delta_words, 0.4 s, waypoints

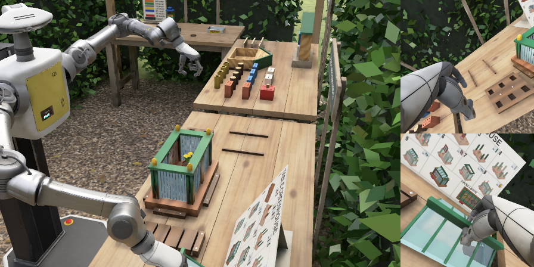R -84 855 722, 0 100 0, 97 0 -24, 1, tips 18 38 123, 19 63 124, 6 47 80, -11 43 71. L -52 630 1700, -2 100 -1, -96 -2 27, 20, tips 16 -26 122, 17 -76 124, 6 -47 80, -11 -43 71. Base. Camera 926, 0 48 88, 100 1 0

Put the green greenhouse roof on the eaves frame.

R right 1 up 4 close 1t501511496i502488494m500500494r500500495 L right 0 tipaway 0 close 1t500500500i501501500m500500500r500500500 B500500500
